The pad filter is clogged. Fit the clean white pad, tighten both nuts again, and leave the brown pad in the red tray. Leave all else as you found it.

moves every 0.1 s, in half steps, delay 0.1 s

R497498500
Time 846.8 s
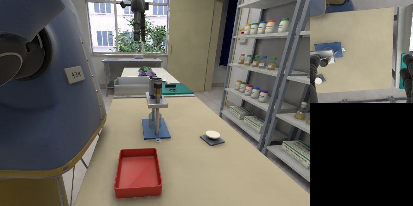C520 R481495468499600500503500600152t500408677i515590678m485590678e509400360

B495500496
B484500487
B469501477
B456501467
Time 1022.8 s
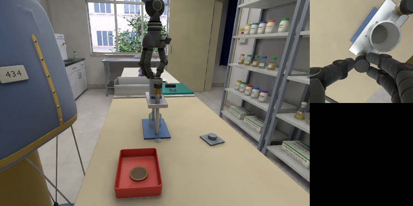C520 R501534428500600500413500450020t500477676i515518677m485521678e494427321

R497496503500592500500
R497496503500590500500e501502499
R497498503500588500500e492486500
R496496504501588499500
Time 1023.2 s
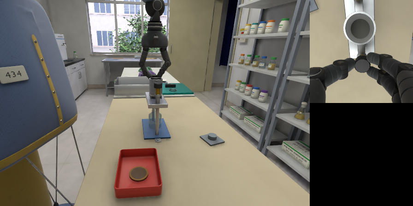C520 R501534428500600500401500517020t500477676i515519677m485521678e495429321

R498496504501586499500t500515494e510516496
R498498504500586500500e496492501
R498496504500588500500e491486502
R500496506500588500500
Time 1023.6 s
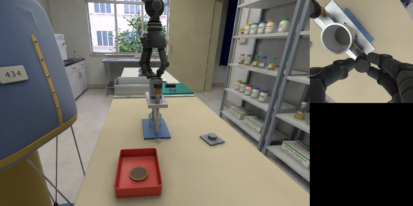C520 R500534428500600500433500574020t500477676i515519677m485521678e494429321

R500496506503586500500e509514498
R501496504501586499500e493488498
R501496504500588500500e493490501
R501496504500588500500
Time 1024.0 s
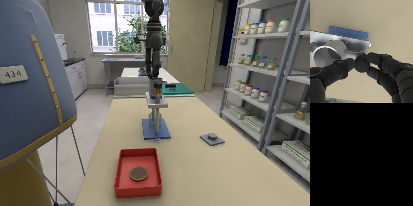C520 R500534428500600500493500600020t500477676i515519677m485521678e495429321

R503496503501586499500t500517493e506508497
R503496503501586499500e492484500
R503496503501588499500
R503496503500574500500e506510497
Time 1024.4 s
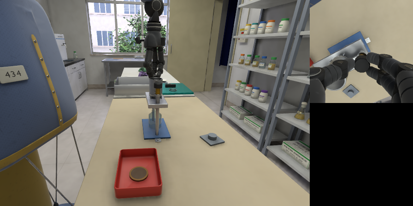C520 R500534428500600500557500582020t500477676i515518677m485521678e495430321

R504496502500538500500
hold
hold
R503490500t500515494i500493497m500489496e492486497
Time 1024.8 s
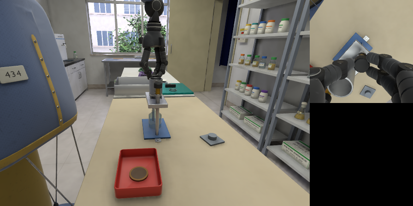C520 R500534428500600500570500572020t500476676i515518677m485520678e495430321

R503482500t500506498i500497499m500495499e482470498
R503476500500486500500t500499500i500501500m500501500e475458499
R501472501500468500500t500498500i500502500m500502500e483472496
R500482500501438499500t500498500i500503500m500505500
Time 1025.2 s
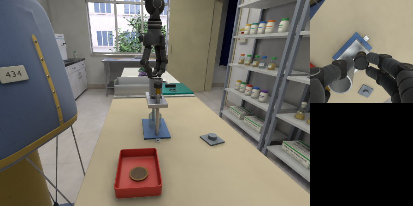C520 R500531428500600500561500579021t500475676i515519677m485520678e492424321

R500498500499414499500t500496500i500507500m500507500
R499498501499404499500i500507501
R497498503500402500500e479470503
R496498501500404500500
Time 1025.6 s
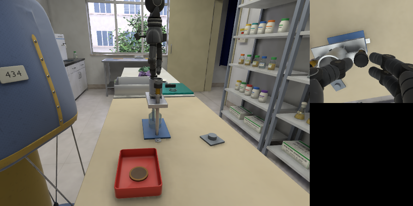C520 R501531428500600500496500600032t500472676i515526678m485527678e488418322

R497498500500404500500i500502500
R499498501500402500500e476472506
R500498500500402500500i500501500
R497496500499404499500
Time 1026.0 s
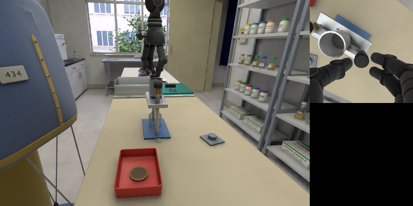C520 R501531428500600500429500571033t500471676i515527678m485527678e482412323

R499498501499404499500e474468510
R497498503500404500500
R497498503500404500500e473470509
R500498500500402500500
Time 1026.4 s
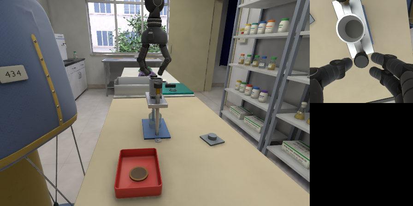C520 R501531428500600500400500505033t500471676i515527678m485527678e476405326

R497498500500402500500
R497498500500400500500e467470514
R499498501500398500500
R499498501500398500500
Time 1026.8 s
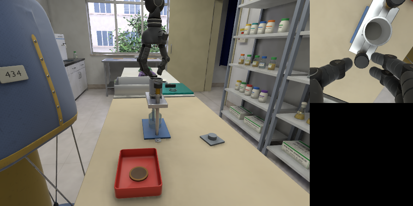C520 R501531428500600500425500434033t500471676i515527678m485527678e468398329

R497498500500400500500e464472517
R497498500500400500500
R499498501500398500500
R499498501500398500500e462474524
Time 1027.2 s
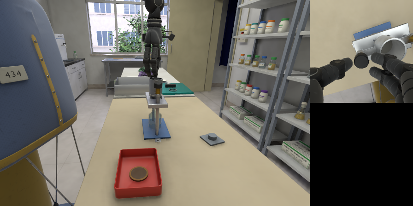C520 R500531428500600500493500400033t500471676i515527678m485527678e460392334

R499496501500400500500
R497496500500400500500
R497500500500398500500e462480526
R499500501500398500500
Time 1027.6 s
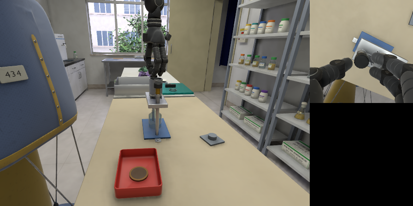C520 R500531428500600500565499424033t500471676i515527678m485527678e450386340

R499498501500402500500
R499498499500410500500e465486527
R497498500500416500500e478492520
R497496500500440500500
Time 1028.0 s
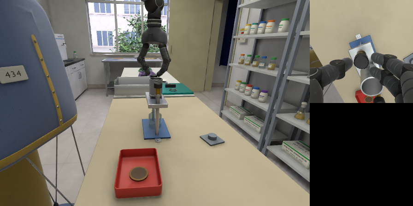C520 R500531428501600500599499485033t500471676i515527678m485527678e442382346

R500498500501474501500
hold
R499498501500500500500
hold
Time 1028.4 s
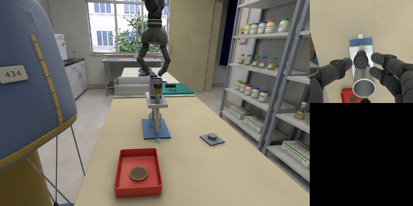C520 R501531428500600500600500497033t500471676i515527678m485527678e442382346

R497504500t500505500i500495500m500496500e511506498
R499514499e524512494
R500516500m500496500e529516493
R499510501t500499500i500495500m500496500e527514491
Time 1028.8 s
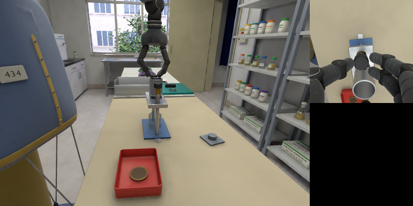C520 R501533428500600500600500496026t500475677i515523678m485524678e446384345

R499506501499502499500i500496500m500496500
R499502501499506499500t500503499i500499500m500499500e500502506
R499500501500532500500t500513496i500494498m500494498e504504499
R496500501500572500500t500523492i500487495m500487495
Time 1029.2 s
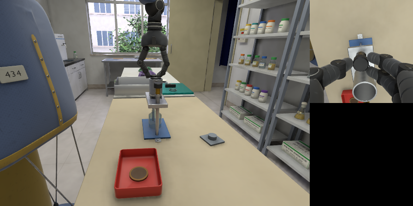C520 R500534428500600500599500485023t500474676i515520678m485521678e447385344

R500500500500596500500t500527489i500482493m500482493
R501498499500602500500t500524490m500483493
R501496499500602500500m500483494
R500496500500602497500t500522491i500484494m500485494e540524472
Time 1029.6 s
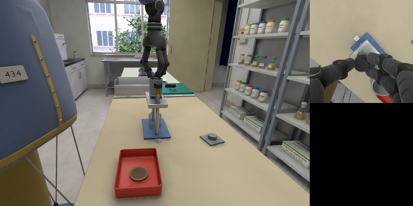C520 R500534428499600500563500422020t500477676i515519677m485519677e457390337

R500496500500602497500t500521492i500486495m500486495
R500496500500602500500e538526476
R499496499500602500500t500520492
R499496499500602500500m500487495
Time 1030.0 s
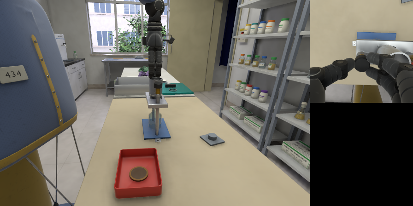C520 R501534428500600500490500401020t500477676i515519677m485520677e465396332

R499496499500596500500i500486495
R499496499499570499500t500519493i500487495
R497496500499546499500e513510496
R497496500500536500500
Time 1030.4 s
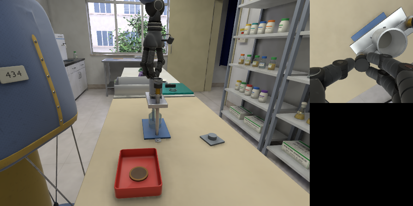C520 R501534428500600500438500421020t500477676i515519677m485520677e471401329

R497496500500532500500
R497496500500532500500
R497496500500534500500
R497496500500552500500
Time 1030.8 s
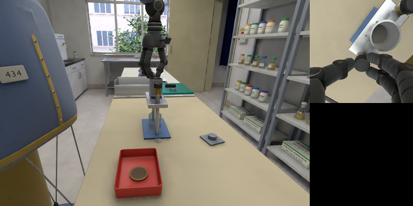C520 R501534428500600500420500440020t500477676i515519677m485520677e474403327

R497496500500578500500e523524490
R499496501500592500500
R499496501500596500500m500488496
R499496501500598500500t500518493e527532489
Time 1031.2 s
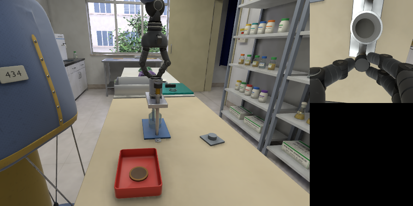C520 R501534428500600500400500501020t500477676i515519677m485520677e480410325

R499496501500598500500
R497496503499596499500
R497496503499596499500e526530493
R498496504500598500500
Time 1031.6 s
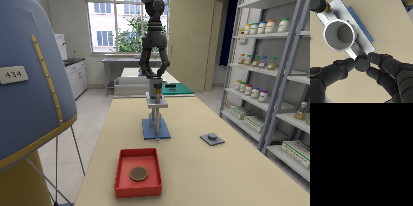C520 R501534428500600500427500568020t500477676i515520677m485520677e486416323

R498496504500598500500e523530493
R500496503500596500500
R500496503500596500500
R500496503501598499500e520528495
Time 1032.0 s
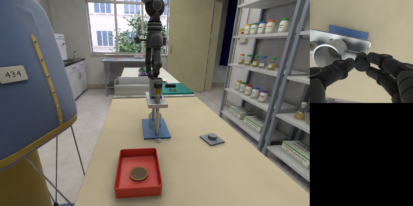C520 R500534428500600500493500600020t500477676i515520677m485520677e491424321

R501496504499598499500
R501496504500598500500
R503496503500582500500t500517494i500488496
R501496501500544500500
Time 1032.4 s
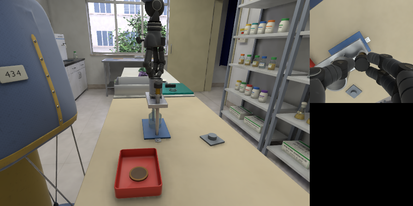C520 R500534428500600500559500581020t500476676i515519677m485519677e495430321

hold
Ri500489496m500489496
Rt500517494m500490496
R501494501t500510497i500493498m500494498e492488500
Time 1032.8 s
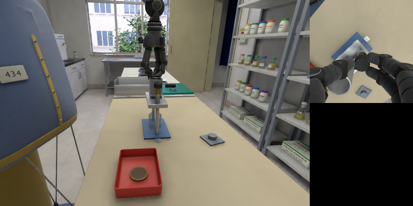C520 R500534428499600500563500577020t500476677i515519678m485519677e496430321

R501488501t500502500i500499500m500499500e484476501
R501482501500494497500t500499500i500501500m500501500e477464502
R501478501500480497500t500498500i500502500m500503500e477462499
R499482501500460500500t500497499i500504499m500505500e487480498
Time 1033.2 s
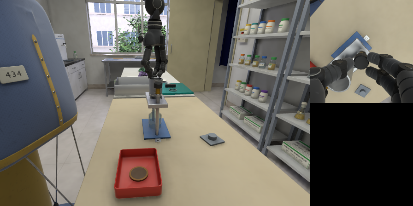C520 R501531428501600500558500581023t500475677i515520678m485520677e491424321

R497492500500432500500i500507500m500506500
R499498501500412500500m500505500
R497498503500404500500e480474505
R497498503500404500500
